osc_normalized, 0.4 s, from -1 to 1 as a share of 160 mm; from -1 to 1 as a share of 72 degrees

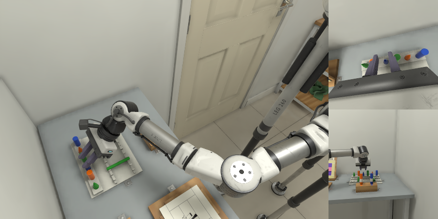R 766 -556 79, 69 -22 -69, -30 -95 0, 28. Base. Camera 865 -164 739, -51 -39 -76, -65 76 5

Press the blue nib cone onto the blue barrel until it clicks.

[0.006, 0.002, -0.210, 0.000, 0.000, 0.000, 0.49, 0.000, 0.000, 0.000]
